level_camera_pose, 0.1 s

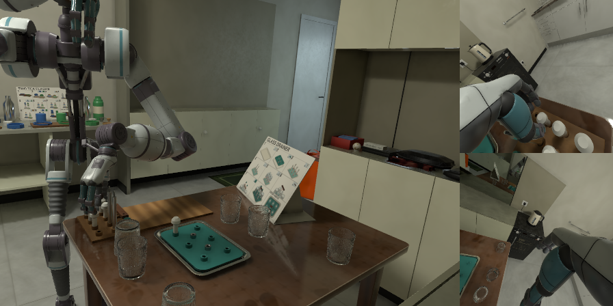R -366 -48 882, 0 100 0, 30 0 -95, 119, tips 21 -14 152, 30 130 154, 6 130 155. L -427 474 1041, 0 100 2, 3 -2 100, 42, tips 22 -27 153, 34 -89 154, 9 -89 155. Base. Camera 572, 2 24 97, 100 -7 0
R409488470500600500530500405119t500500500i500500500m500500500 L393619510500600502503498600042t500500500i500500500m500500500 B500500500

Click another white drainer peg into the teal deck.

L393623510500600501503499600042
